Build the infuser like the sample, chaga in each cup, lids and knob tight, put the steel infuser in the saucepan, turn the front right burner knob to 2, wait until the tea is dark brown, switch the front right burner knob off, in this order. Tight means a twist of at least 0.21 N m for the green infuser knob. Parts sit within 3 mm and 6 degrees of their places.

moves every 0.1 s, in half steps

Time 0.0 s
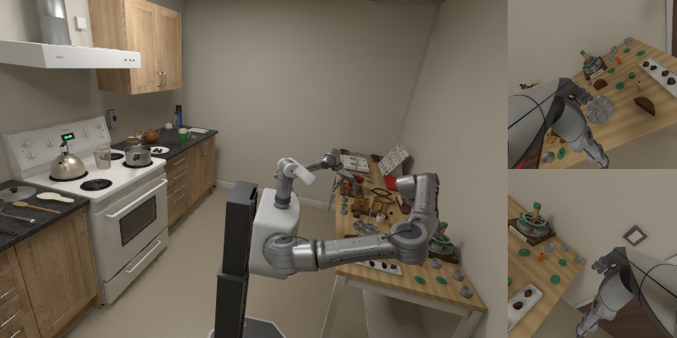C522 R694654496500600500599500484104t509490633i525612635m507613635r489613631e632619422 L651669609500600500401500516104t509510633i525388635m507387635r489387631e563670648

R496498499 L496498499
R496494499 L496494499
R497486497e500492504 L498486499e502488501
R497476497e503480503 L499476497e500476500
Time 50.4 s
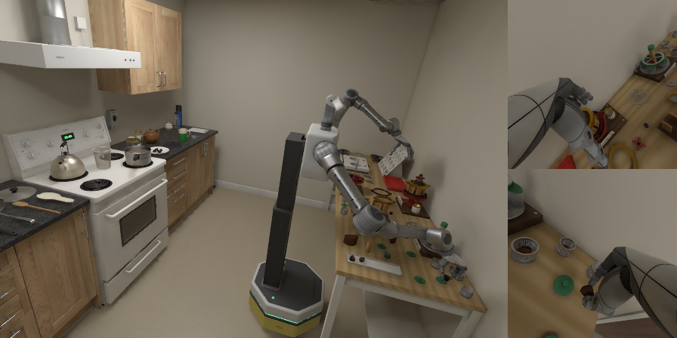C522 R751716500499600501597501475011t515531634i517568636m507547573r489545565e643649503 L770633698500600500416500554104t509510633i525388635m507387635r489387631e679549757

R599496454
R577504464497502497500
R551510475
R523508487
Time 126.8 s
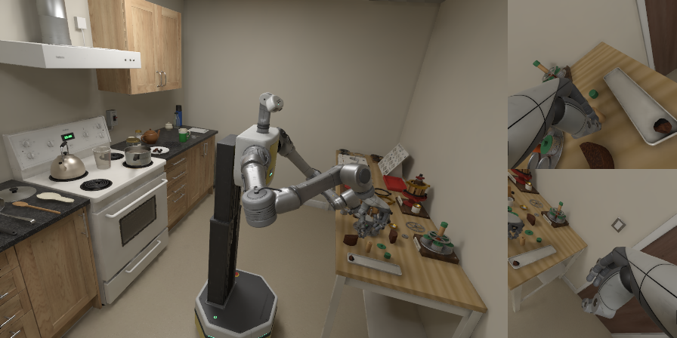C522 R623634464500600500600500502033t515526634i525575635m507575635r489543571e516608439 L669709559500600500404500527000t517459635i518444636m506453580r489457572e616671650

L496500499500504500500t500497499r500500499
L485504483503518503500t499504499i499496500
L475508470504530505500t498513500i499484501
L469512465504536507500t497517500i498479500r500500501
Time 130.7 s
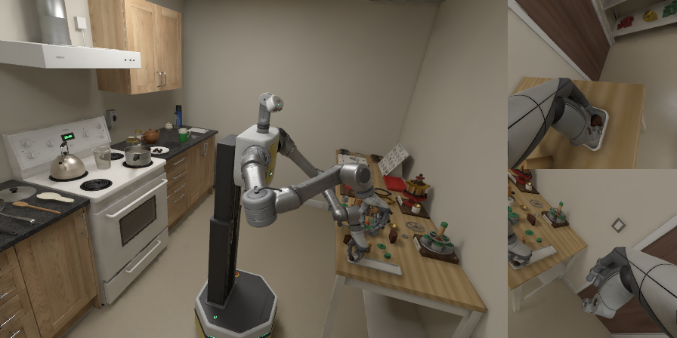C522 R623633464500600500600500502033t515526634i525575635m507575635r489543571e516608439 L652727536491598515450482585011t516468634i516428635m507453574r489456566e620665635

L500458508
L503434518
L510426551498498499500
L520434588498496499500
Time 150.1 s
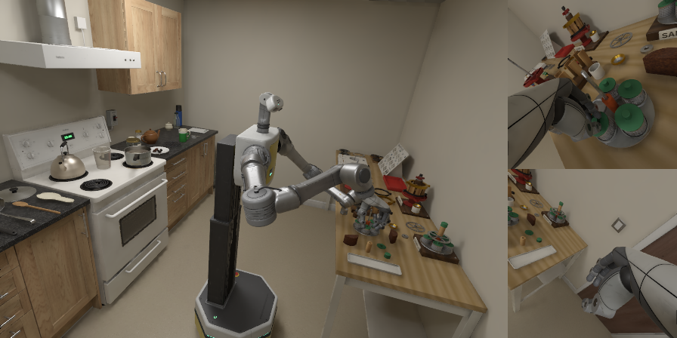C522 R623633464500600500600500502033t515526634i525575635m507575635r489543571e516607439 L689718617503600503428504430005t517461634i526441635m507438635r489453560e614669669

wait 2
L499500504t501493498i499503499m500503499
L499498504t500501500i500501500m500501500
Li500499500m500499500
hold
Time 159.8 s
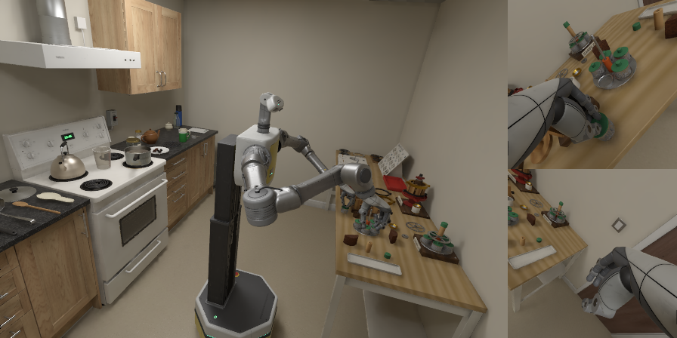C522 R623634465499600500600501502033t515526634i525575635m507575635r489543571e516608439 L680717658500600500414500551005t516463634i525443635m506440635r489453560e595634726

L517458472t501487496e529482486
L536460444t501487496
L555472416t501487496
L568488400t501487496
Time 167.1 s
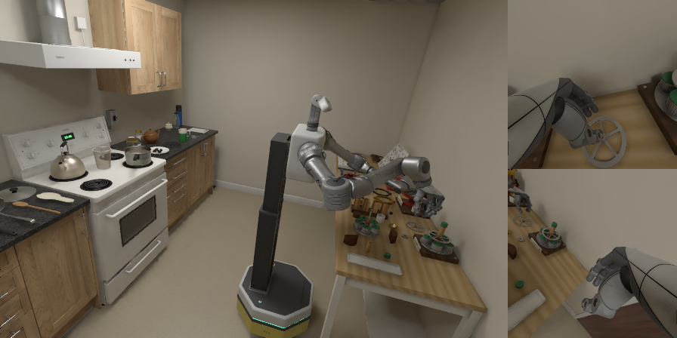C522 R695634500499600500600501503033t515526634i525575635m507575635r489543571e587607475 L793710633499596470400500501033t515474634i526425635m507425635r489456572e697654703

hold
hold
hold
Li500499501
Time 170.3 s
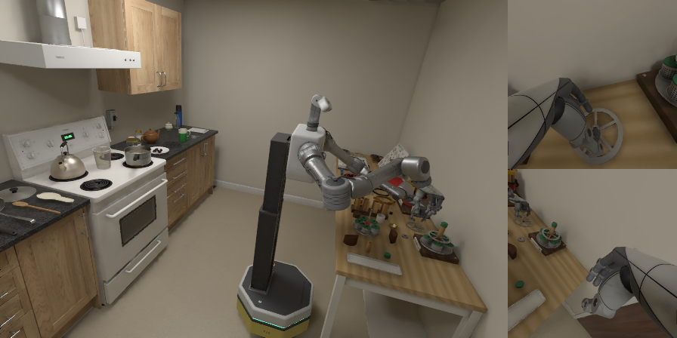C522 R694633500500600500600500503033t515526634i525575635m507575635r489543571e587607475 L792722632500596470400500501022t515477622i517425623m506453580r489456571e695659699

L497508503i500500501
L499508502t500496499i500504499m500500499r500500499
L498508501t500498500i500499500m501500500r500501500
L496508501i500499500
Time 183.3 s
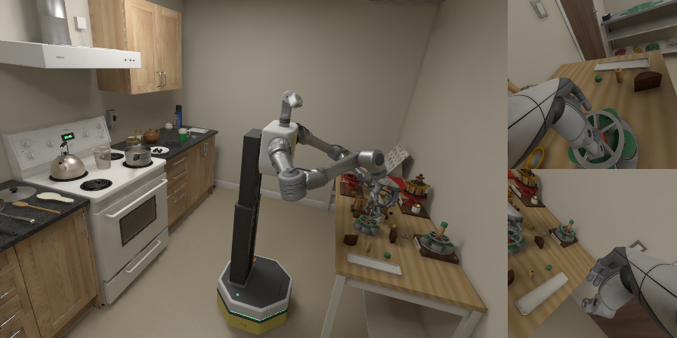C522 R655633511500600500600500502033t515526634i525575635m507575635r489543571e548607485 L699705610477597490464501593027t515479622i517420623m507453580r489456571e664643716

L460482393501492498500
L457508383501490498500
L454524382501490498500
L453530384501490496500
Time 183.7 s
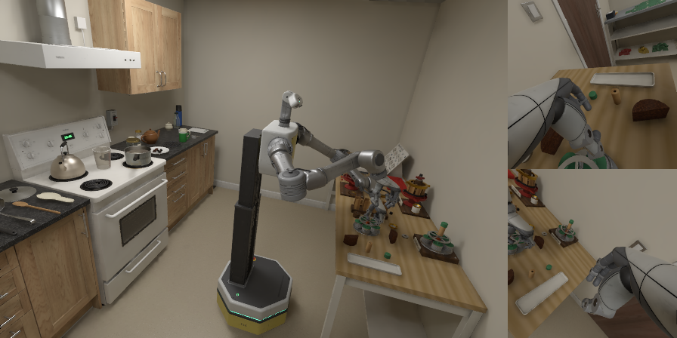C522 R655634510500600500600500502033t515526634i525575635m507575635r489543571e548607485 L692705588479597491459500591027t515479622i517420623m507453580r489456571e664648697

L454532388501490496500e476532391
L458532393501490496500e470528392
L466534416499492496500e468526409
L476532444499494496500
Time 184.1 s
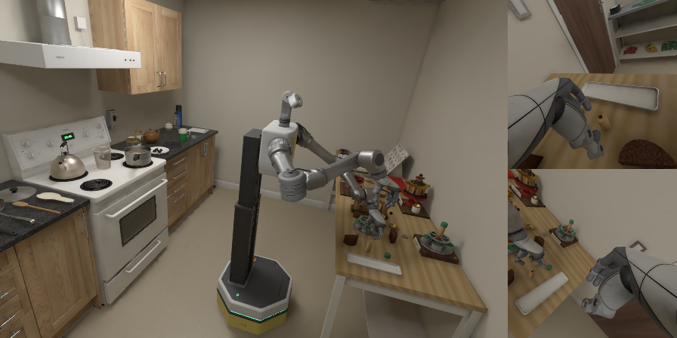C522 R655633511500600500600500502033t515526634i525575635m507575635r489543571e548607486 L683712564481598491453499588027t515479622i517420623m507453580r489456571e658654675

L489520474
hold
hold
hold
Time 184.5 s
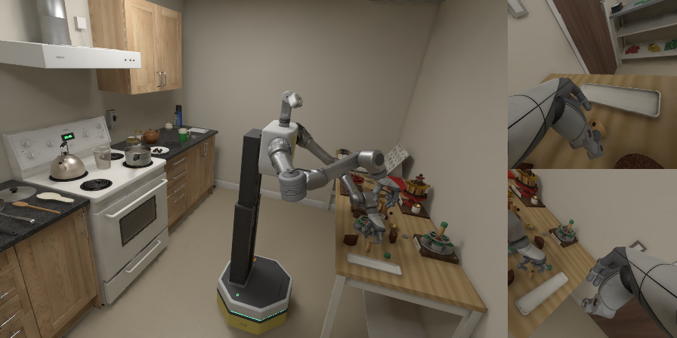C522 R655633511500600500600500502033t515526634i525575635m507575635r489543571e548607486 L681715558483598490451500587027t515479622i517420623m507453580r489456571e656656671

L505516503t500498500i500501500
L509534504t501495500i501505500
L505536503
L499526502t501496500i501504500
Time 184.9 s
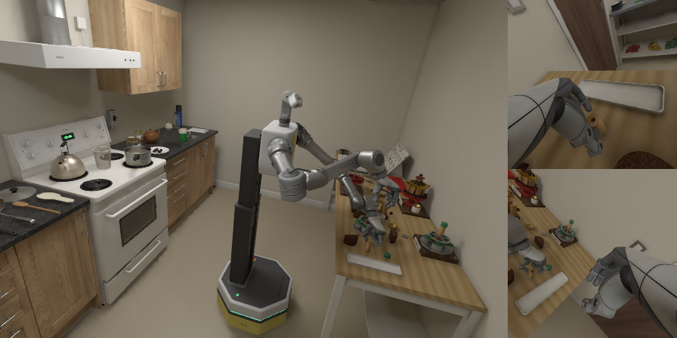C522 R655634510500600500600500502033t515526634i525575635m507575635r489543571e548607486 L683721558483598490451500587021t516475622i517424623m507453580r489456571e654657670

L499512504t501496500i500504500
Lt501496500i500504500
Lt501496500i500504500
Lt501496500i501504500
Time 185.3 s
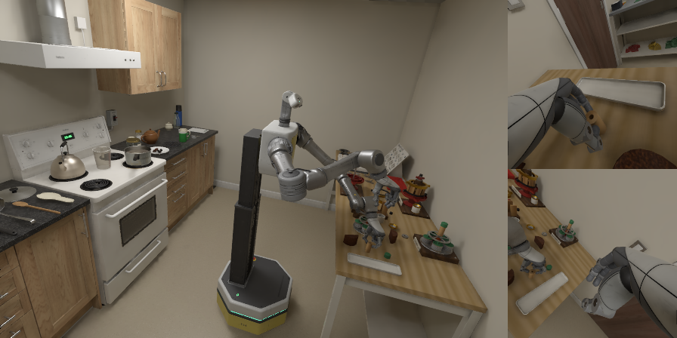C522 R655633511500600500600500502033t515526634i525575635m507575635r489543571e548607485 L683723558483598490451500587014t516470622i518428623m507453580r489456571e653658670

Lt501496500i501504500
Lt500501500i500499500
Lt500497499i500503499m500500499
L497496503t501493498i501507497m500500497r500500497
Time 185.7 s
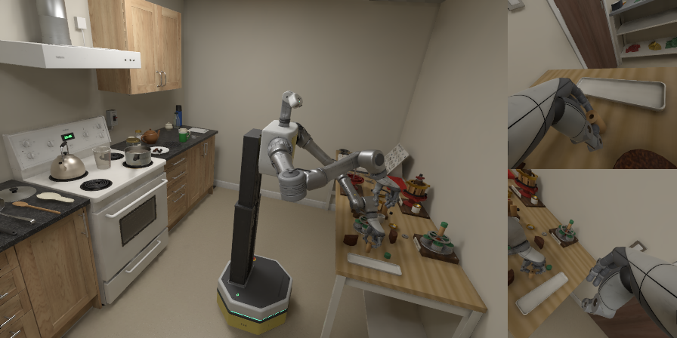C522 R655633511500600500600500502033t515526634i525575635m507575635r489543571e548607485 L683723558483598490451500587012t516469622i518429623m507453580r489456571e653658670

L497492503t501490497i501509496m500500496
L500484506t500491498i501508497r500500497
L507466525500498500500t500491498i501509498m500500497r500500497
L513448548500494500500t500491498m500500497r500500497
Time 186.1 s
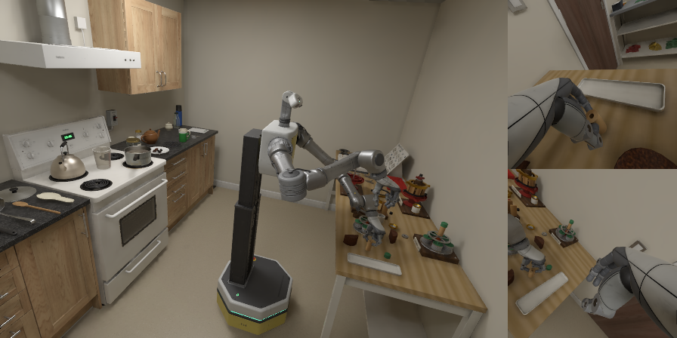C522 R655634510500600500600500502033t515526634i525575635m507575635r489543571e548607486 L683719560483598490450500587009t517467622i518431623m507453575r489456567e655657672

L523436575498490501500t500493498i501508497m500500497r500500497
L531430595498488501500t501492497i502509496m500500497r500499497e530474593
L533430605501486502500t501491497m500500497r500499497
L534430607502486501500t500491498m500500497r500499497
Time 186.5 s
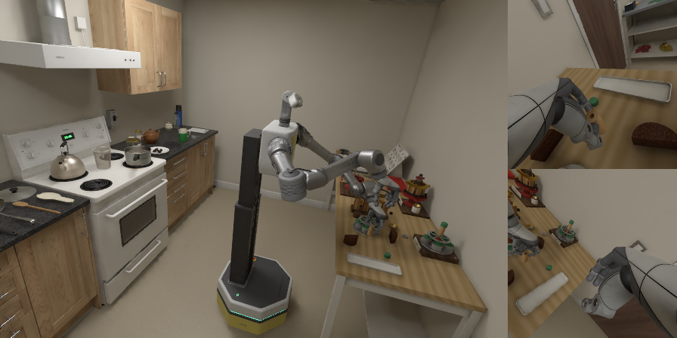C522 R655633511500600500600500502033t515526634i525575635m507575635r489543571e548607486 L689707576484598488444501583009t517467622i518431623m507453572r489456563e661653692

L532432607501486502500t500491498m500500497
L534432607501486502500
L534434605501486502500t501491498m500499498r500499499
L533440603502488501500t501491498e504454582
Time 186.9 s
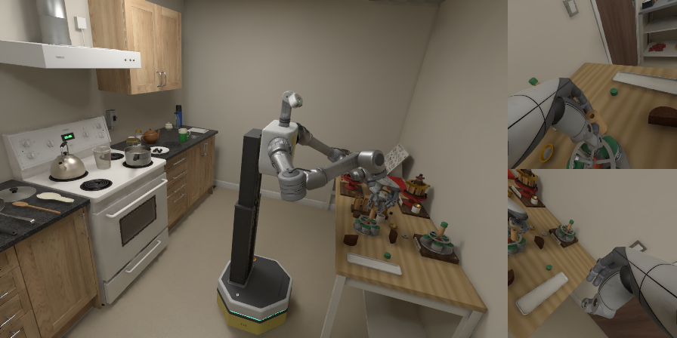C522 R655633511500600500600500502033t515526634i525575635m507575635r489543571e548607485 L698691601486598486434501575009t517467622i519431623m507452568r489455561e662646713

L526458584502490501500t501491497e501460564
L519474561500494500500
L509490533
Lt500494499i500505498
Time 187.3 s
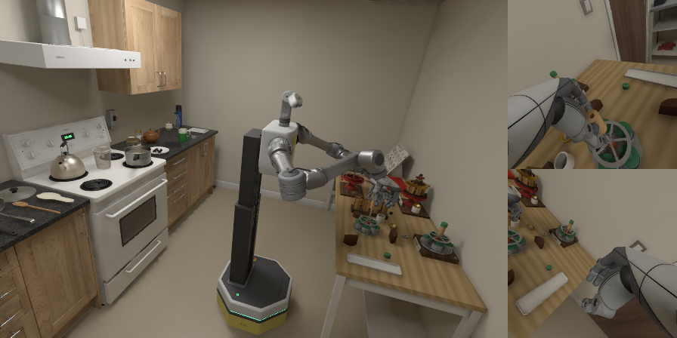C522 R655633511500600500600500502033t515526634i525575635m507575635r489543571e548607485 L702685615486598485430501572010t517467622i519431623m507452567r489454560e662641725

Lt500497499i500503499m500500501
L499498502t500497499m500500502r500500501
hold
L502500506
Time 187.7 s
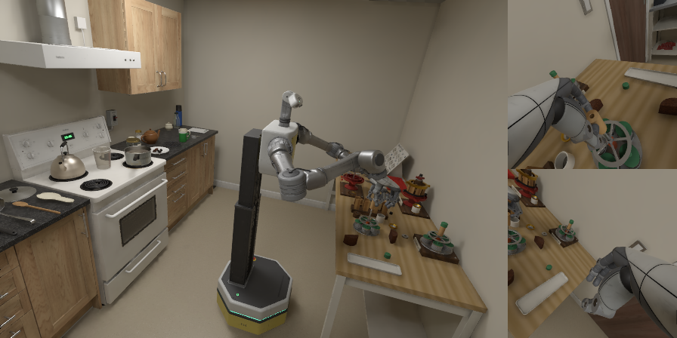C522 R655634511500600500600500502033t515526634i525575635m507575635r489543571e548607485 L702685615486598486430501572011t517468622i518430623m507452569r489454561e662640725

L502504508500498500500
L502508506
L499510504
L499510502
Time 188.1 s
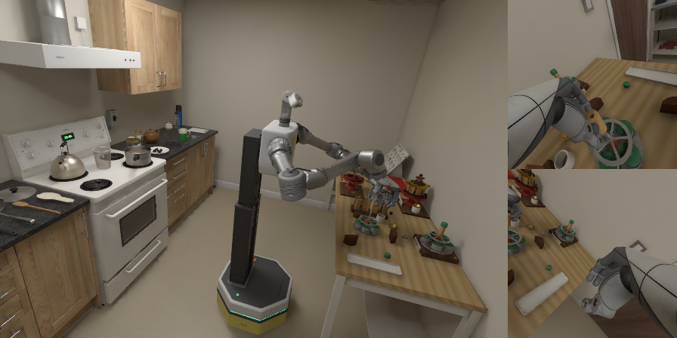C522 R655633511500600500600500502033t515526634i525575635m507575635r489543571e548607486 L703686615486598486430500571011t517468622i518430623m507452569r489454561e661641725

L499508502
L499504502
hold
hold
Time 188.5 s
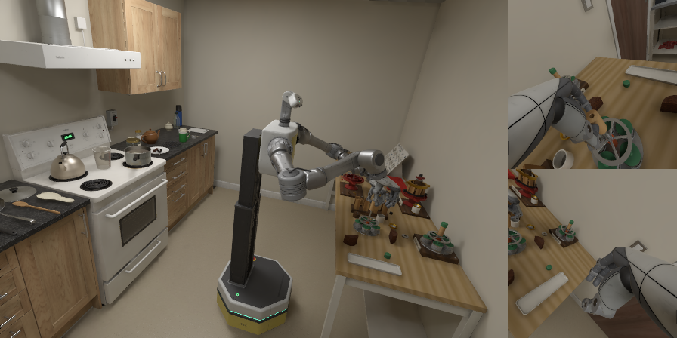C522 R655633511500600500600500502033t515526634i525575635m507575635r489543571e548607486 L703688615486598486430500571011t517468622i518430623m507452569r489454561e661642725

L497520503498500501500
L497542503498502501500
L499556502
L499558502
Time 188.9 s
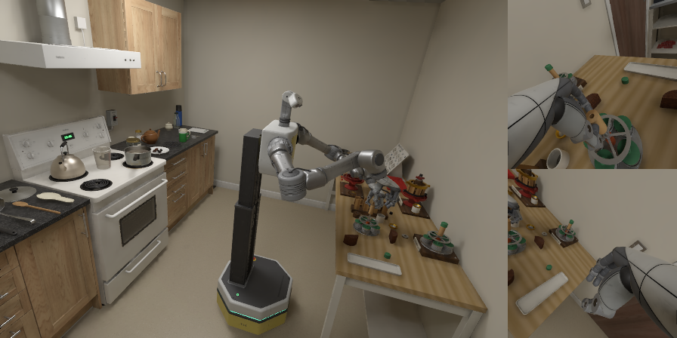C522 R655633511500600500600500502033t515526634i525575635m507575635r489543571e548607486 L703696615486598485430501572011t517468622i518430623m507452569r489454561e659646724

L497550503
L499536502
L499518502
hold
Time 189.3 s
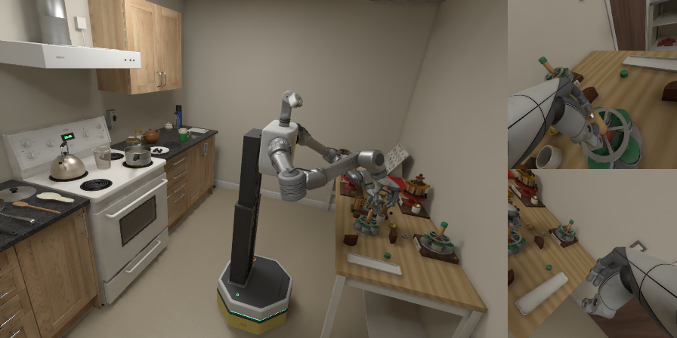C522 R655633511500600500600500502033t515526634i525575635m507575635r489543571e548607485 L703704615486598485430501572011t517468622i518430623m507452569r489454561e657651723

hold
R513524515500498500500t500498500i500502500m500502500 Lt500497499i500503499m500500501r500500501
R531554529500496500500t499494500i500506500m500506500 Lt500499500i500501500
R546576539500494500500t499492500i500508500m500508500 Lt500501500i500499500m500500499r500500499
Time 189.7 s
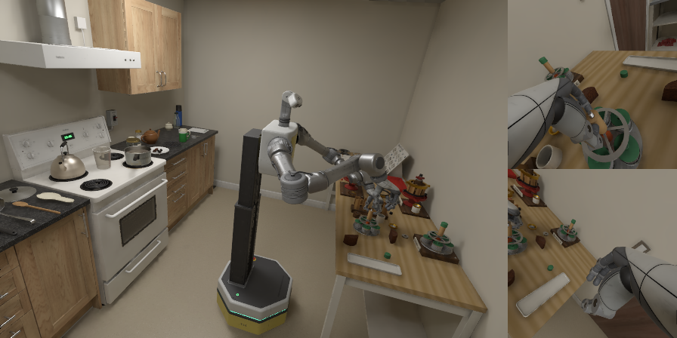C522 R658639513499600500600501504038t514524634i525578635m507578635r489543571e552612486 L703704615486598485430501572011t517468622i518430624m507452570r489454562e657651723

R554590545500492500500 Lm500500499r500500499
R556596551499492498500 Lt500501500i500499500
R556596551499494498500 L497496503t500501500i500499500
R554596551499494498500 Lt500503500i500497500
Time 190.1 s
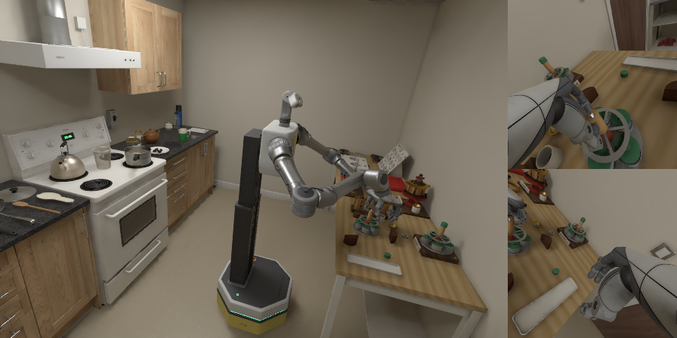C522 R671660523499600500600501509049t513518634i525584635m507583635r489543571e565628490 L703704615486598485430501572013t516469622i518429624m507452569r489454561e657651723

R555596549499492498500 L497490505t499507500i499494500m500501503r500501503
R555598549499492498500 L499468517500498500500t499508500i499492500m500501506r500501506
R555598549499492498500 L501442535t499506500m500501508r500502507
R555596549499492498500 L503424563503496497500m500500506r500501506
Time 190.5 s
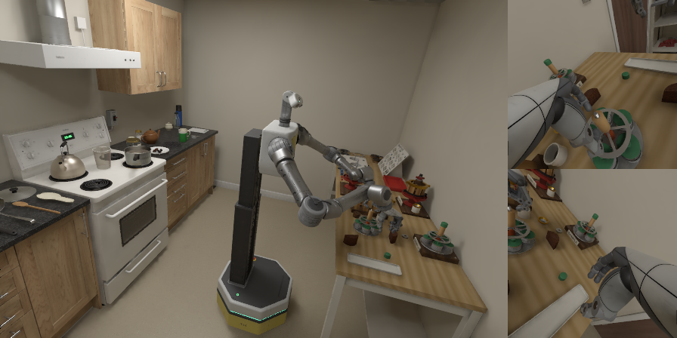C522 R683682533499600501599501515049t513518634i525584635m507583635r489543571e576643499 L703698619486598485430501571024t515477622i517421624m507453575r489455567e658648727

R557596548499494498500 L503418586505494496500m500500504r500501504e499438569
R555596549497494497500 L504420596505492496500t500501500m500500503e492430577
R555598549497492497500 L503422601505492496500
R554598545499492498500 L503420601505492496500
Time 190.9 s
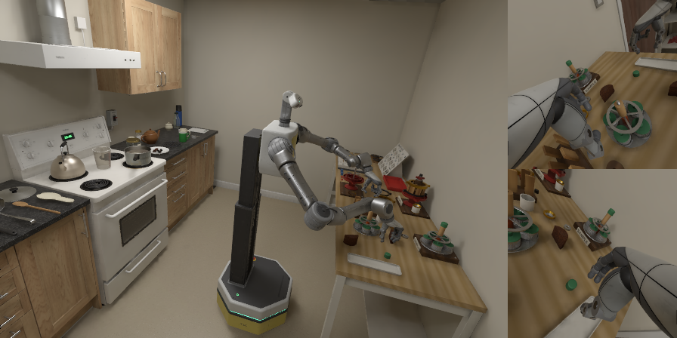C522 R696703544499600500598501521049t513518634i525584635m507584635r489543571e588655511 L704681639491599488426501567026t515479622i517420624m507453580r489456571e655634744

R551592540501494498500 L505422600508492498500
R538578531499496498500 L505422600508494498500
R522558519 L503420601507494496500
R508530508499500496500 L503422599505492496500
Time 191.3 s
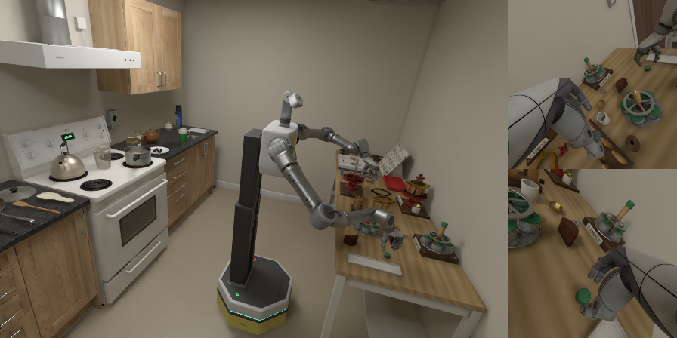C522 R705720551499600500597501525049t513518634i525584635m507584635r489543571e596662522 L706664660494600492422501563026t515479622i517420624m507453580r489456571e647618760

L503422599505492496500
L503420599507492496500
L504422596508492498500
L506424596508492498500
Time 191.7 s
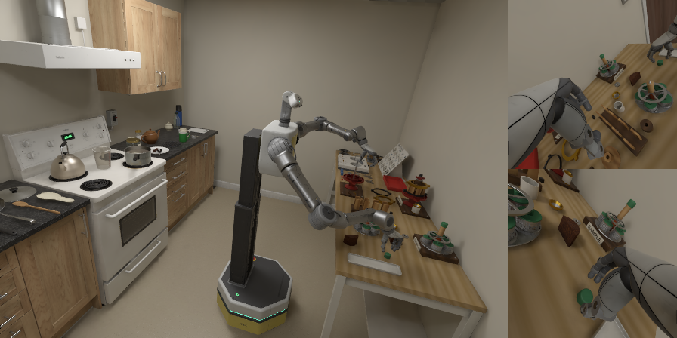C522 R705722551500600500597500525049t513518634i525584635m507584635r489543571e596663523 L707647682498600496418501558026t515479622i517420624m507453580r489456571e635602772

L505428592505494496500
L502438574505494496500
L500454552
L499476527
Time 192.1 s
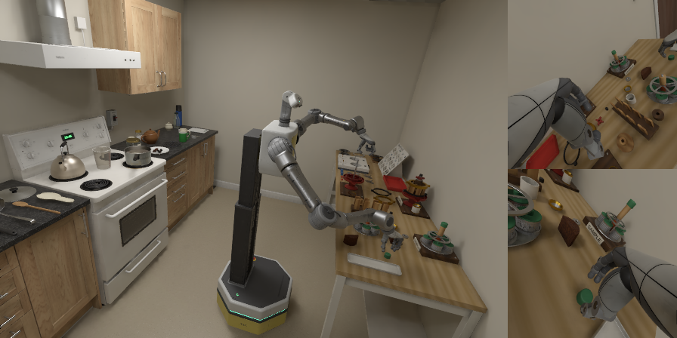C522 R705722551500600500597500524049t513518634i525584635m507584635r489543571e596663523 L708635698500600499416501554026t515479622i517420624m507453580r489456571e625590777

L498492509502498499500
L498498499
hold
hold
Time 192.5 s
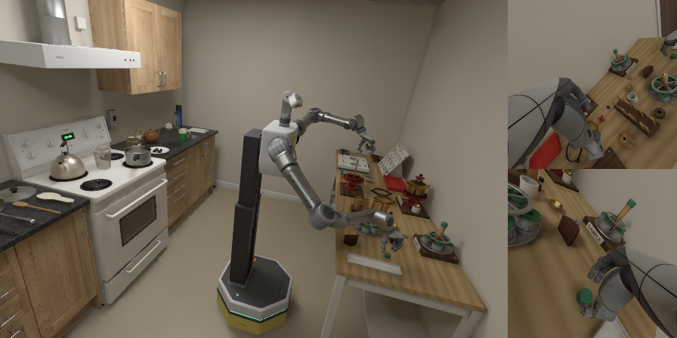C522 R706722551500600500597500524049t513518634i525584635m507584635r489543571e596663523 L709634700500600500416500554026t515479622i517420624m507453580r489456571e624590777

hold
L495498497
R497498497 L496498495
L496498495
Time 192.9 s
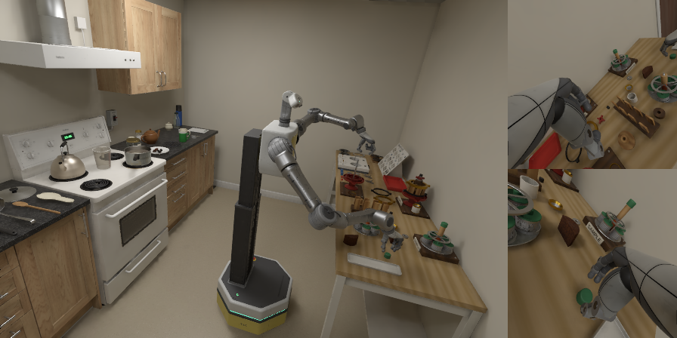C522 R705722551500600500597500524049t513518634i525584635m507584635r489543571e596663523 L708634700500600500416500554026t515479622i517420624m507453580r489456571e624590777

hold
hold
R498518494500498500500t500502500i500499500m500499500
R501536489t501505500i500496500m500495500
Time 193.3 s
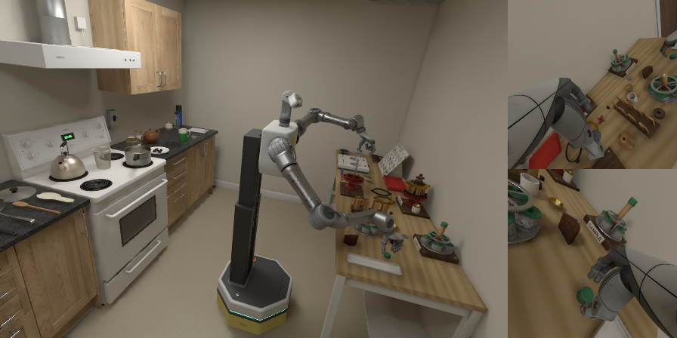C522 R705723550500600500597500525049t513518634i525584635m507583635r489543571e596663523 L708634700500600500416500554026t515479622i517420624m507453580r489456571e625590777

R502536491t501505500i500495500
R499526496502500499500t501504500i500495500m500495500
R498512499t501504500i500495500m500495500
R496502499i500495500m500495500
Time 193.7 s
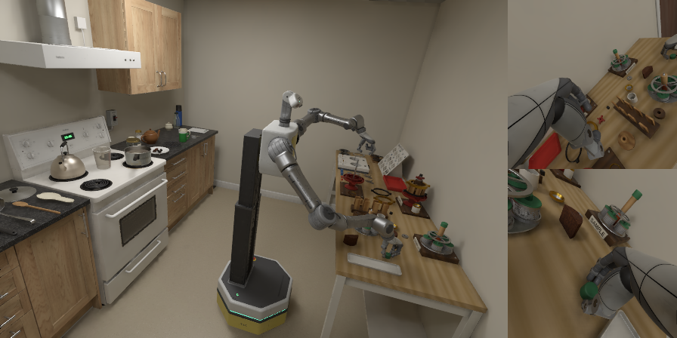C522 R706729549500600501597500525037t514524634i525577635m507577635r489543571e596665525 L708634700500600500416500554026t515479622i517420624m507453580r489456571e625590777

Rt500503500i500495500m500495500
Rt500503500i500495500m500495500
Rt501503500i500495500m500495500
Rt501504500i500495500m500495500
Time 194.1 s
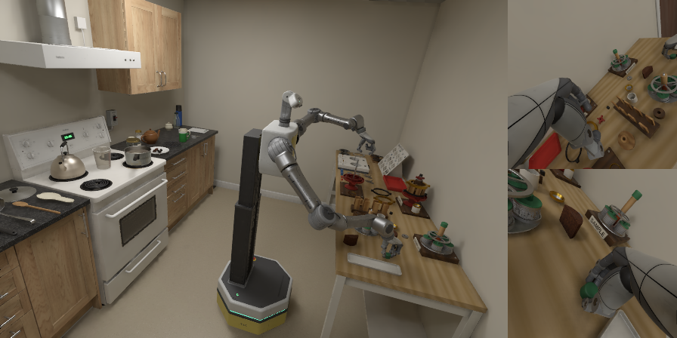C522 R706729549500600500597500525027t515527634i526570636m507570636r489543571e596665525 L708634700500600500416500554026t515479622i517420624m507453580r489456571e625590777

Rt500499500i500495500m500500499
Rt500506499i500498499m500497499
Rt501513497i499496498m500494498r500500497
R498498499t502517496i499495498m499493498
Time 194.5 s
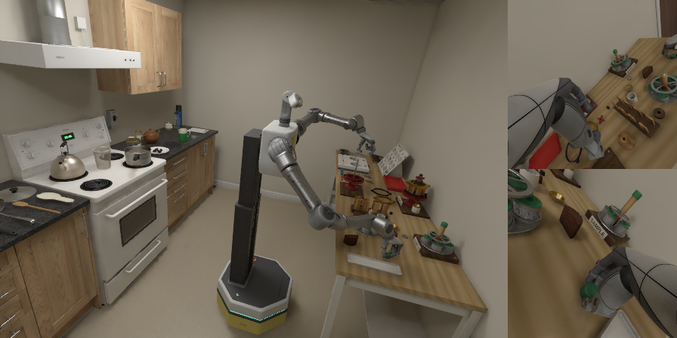C522 R706729549500600500597500525025t515528634i526569635m507569635r489543569e596665525 L708634700500600500416500554026t515479622i517420624m507453580r489456571e625590777

R498492499t501512497i499496499m499494498r500500497
R499484502500498500500t501512497i499494498m500493497r500500497
R495466520500486500500t501512497r500500497
R493452541500472500500t501512497r500500497
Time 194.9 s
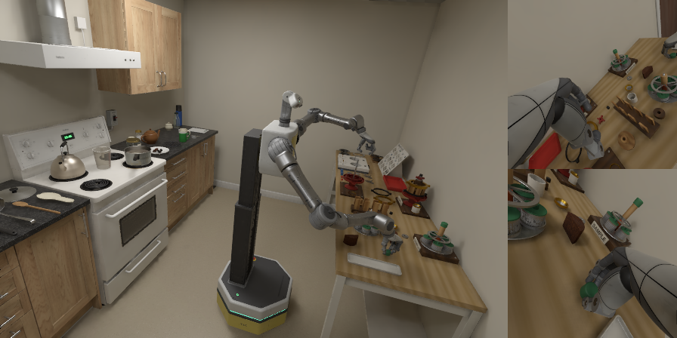C522 R706725553500600500595500532025t515528634i526569635m507569635r489543566e597663524 L708634700500600500416500554026t515479622i517420624m507453580r489456571e625590777

R493444562500456500500t501514497i499494499r500501497
R494442574500444500500t501516496i499493498m499492497r500501497
R494444581500440500500t501517496i499492498m499491497r500501497
R492444583500438500500t501517496r500501498
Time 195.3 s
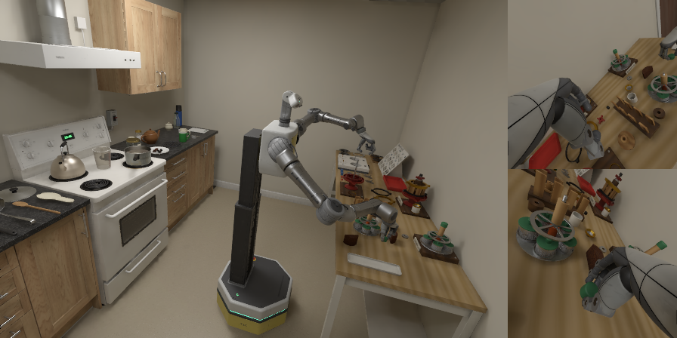C522 R705713569501600499574500567024t515529634i526569635m507569635r489545562e603654522 L708634700500600500416500554026t515479622i517420624m507453580r489456571e625590777

R491444586501436502500t501517496
R493442585502438501500t501517496r500502499
R493442585502438501500t501517496
R492444583501438502500t501517496
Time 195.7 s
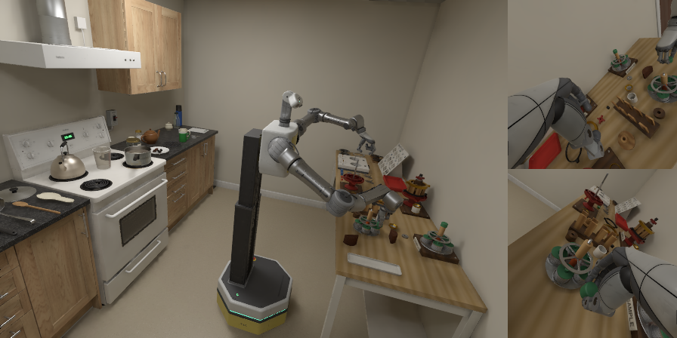C522 R704703585500600500541500591024t515529634i526569635m507569635r489547561e615646528 L708634700500600500416500554026t515479622i517420624m507453580r489456571e625590777

R492444583500438500500t501517496
R491444586502438499500t501517495
R491448588502438501500t501517495
R491456586501442502500t501517495
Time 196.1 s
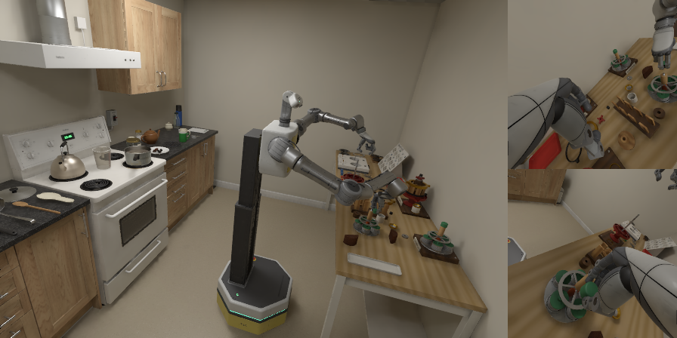C522 R702691606500600501490499600024t515529634i526569635m507569635r489547560e627638542 L708634700500600500416500554026t515479622i517420624m507453580r489456571e625590777

R492480569500458500500t501516496
R493502548500476500500t501516496e527486559
R494506522t501516496
Rt500516496
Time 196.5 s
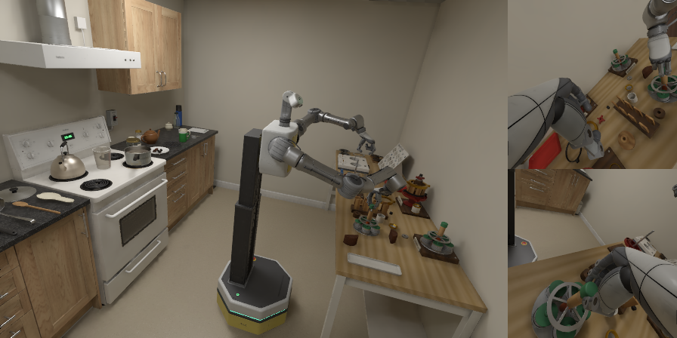C522 R702691615500600500475500597024t515529634i526569635m507569635r489547560e633634554 L708634700500600500416500554026t515479622i517420624m507453580r489456571e625590777

Rt500516495
Rt500516495
R498500501t500516495
R498502501t500516496
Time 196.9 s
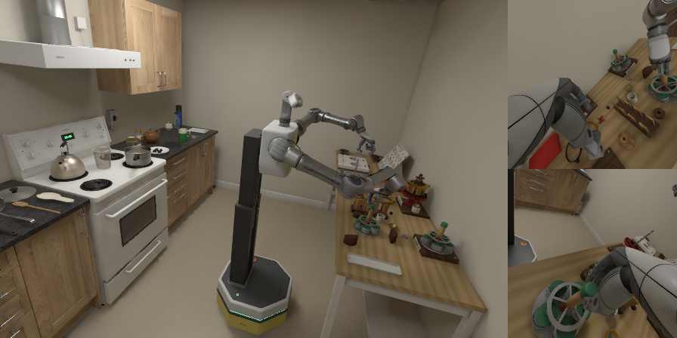C522 R702691615500600500475500597024t515529634i526569635m507569635r489547560e633635554 L708634700500600500416500554026t515479622i517420624m507453580r489456571e625590777

R499504498t500516496
R499508496t500516496
R497508497t500517496
R496508499t500517496m500491496
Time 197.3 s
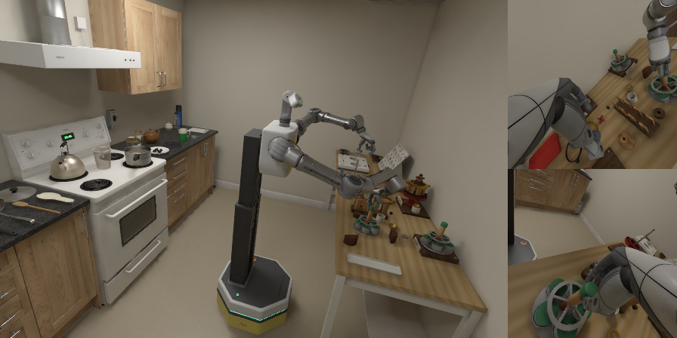C522 R702693615500600500475500597024t515529634i526569635m507569635r489547560e633635555 L708634700500600500416500554026t515479622i517420624m507453580r489456571e625590777

R496510499t500517496
R496510499t500517496
R496506499t500517496
Rt500517495
Rt500517495
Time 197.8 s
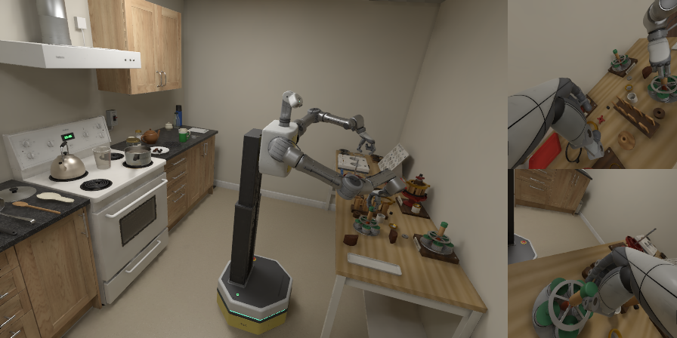C522 R702695615500600500475500597024t515528634i526568635m507569635r489547560e633636555 L708634700500600500416500554026t515479622i517420624m507453580r489456571e625590777

Rt500517495
Rt500517495
R498500499500518500500t500517496
R498498501498544499500t500517496
R498498501498562499500t500517495
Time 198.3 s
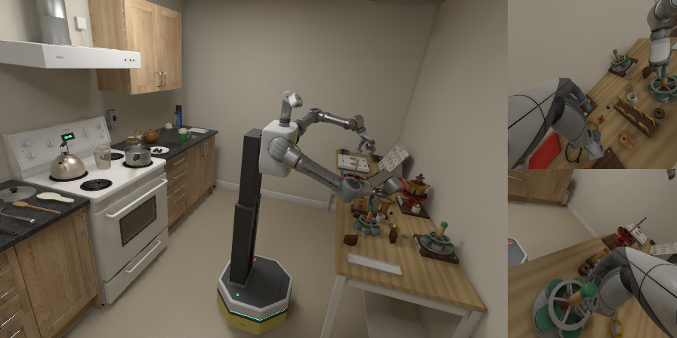C522 R702695615500600499496501600024t515528634i526568635m507569635r489547560e630638551 L708634700500600500416500554026t515479622i517420624m507453580r489456571e625590777

R499498498500568500500t500518495
R499498498502570499500t500518495m500492497
R499500498501570498500t500517495
R498498499501568498500t500517495
